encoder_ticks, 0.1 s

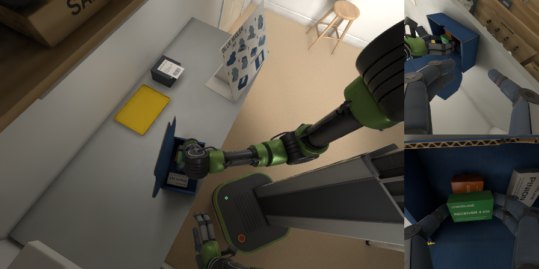R joints 9 -12 108 -42 -96 -72, 400 -358 846, 22 -11 -97, 45 89 0, 62, tips 0 -41 145, 12 39 146, -12 39 147. L joints -31 -1 108 2 -88 -72, 429 -100 930, 3 -76 -64, 36 61 -71, 52, tips 0 35 146, 12 -33 146, -12 -34 147. Torso joints 696. Base. Camera 459 -156 1617, -21 -33 -92, -94 33 9
2154,1915,3277,1569,961,1232,62,0,-41,145,12,39,146,-12,39,147,1690,2034,3275,2068,1048,1227,52,0,35,146,12,-33,146,-12,-34,147,696,0,0,2048

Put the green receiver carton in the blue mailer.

2154,1915,3277,1568,961,1232,80,0,-50,145,12,48,146,-12,48,147,1690,2034,3275,2068,1048,1227,51,0,36,146,12,-33,146,-12,-35,146,696,0,0,2048
